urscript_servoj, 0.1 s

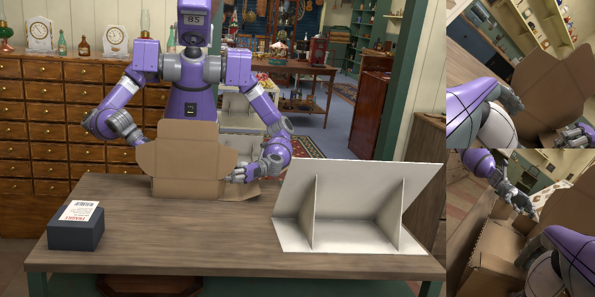R joints 50 37 -27 107 77 -73 -38, 460 -95 62, 5 18 -98, 28 94 19, 41, tips 15 19 125, 23 73 126, 6 76 125, -10 40 65. L joints 25 43 -20 95 139 -37 -18, 461 126 79, -4 -100 -8, -100 4 -8, 65, tips 19 -9 125, 24 -89 126, 8 -89 125, -10 -41 62. Torso joints 447. Base. Camera 1776 22 630, -94 7 -33, 5 100 7
servoj([0.8774, 0.6469, -0.4708, 1.8734, 1.3357, -1.2739, -0.6710]) # right
rq_move(147) # right
set_thumb([0.015, 0.019, 0.125]) # right
set_index([0.023, 0.073, 0.126]) # right
set_middle([0.006, 0.076, 0.125]) # right
set_ring([-0.010, 0.040, 0.065]) # right
servoj([0.4384, 0.7423, -0.3423, 1.6660, 2.4320, -0.6526, -0.3222]) # left
rq_move(83) # left
set_thumb([0.019, -0.009, 0.125]) # left
set_index([0.024, -0.089, 0.126]) # left
set_middle([0.008, -0.089, 0.125]) # left
set_ring([-0.010, -0.041, 0.062]) # left
set_torso([0.447])
set_base([0.000, 0.000, 0.0000])

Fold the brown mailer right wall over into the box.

servoj([0.8830, 0.6456, -0.4708, 1.8614, 1.3534, -1.2806, -0.6939]) # right
rq_move(156) # right
set_thumb([0.016, 0.024, 0.124]) # right
set_index([0.023, 0.072, 0.125]) # right
set_middle([0.006, 0.074, 0.125]) # right
servoj([0.4378, 0.7413, -0.3465, 1.6615, 2.4288, -0.6518, -0.3226]) # left
rq_move(70) # left
set_thumb([0.015, -0.005, 0.125]) # left
set_middle([0.006, -0.089, 0.125]) # left
set_ring([-0.010, -0.041, 0.063]) # left
set_base([0.000, 0.000, -0.0001])
